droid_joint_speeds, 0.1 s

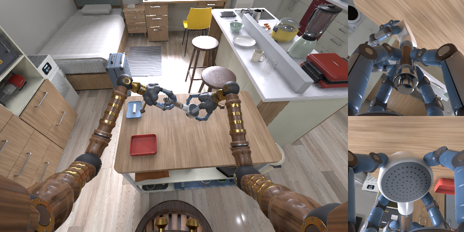R joints 21 23 -25 94 45 -98 -120, 721 -101 118, 15 58 -80, -75 59 29, 87, tips 0 -53 178, 54 0 178, 0 53 178, -53 -1 178. L joints 37 32 -49 94 74 -86 -61, 710 35 204, 8 -82 -57, 2 58 -82, 29, tips 0 24 178, 25 1 177, 1 -24 178, -24 -1 178. Torso joints 404. Base. Head 2 53. Camera 112 3 860, 60 2 -80, 3 -100 0

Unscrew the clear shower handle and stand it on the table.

[0.00, 0.00, 0.00, 0.00, 0.00, 0.00, 0.00, 0.63, 0.000, 0.000, 0.000, 0.000, 0.000, 0.000, 0.000, 0.000, 0.000, 0.000, 0.000, 0.000, -0.09, -0.07, 0.17, 0.00, -0.06, -0.09, 1.77, 0.93, 0.000, 0.000, 0.000, 0.000, 0.000, 0.000, 0.000, 0.000, 0.000, 0.000, 0.000, 0.000, -0.001, 0.000, 0.000, 0.00, 0.00, 0.00]
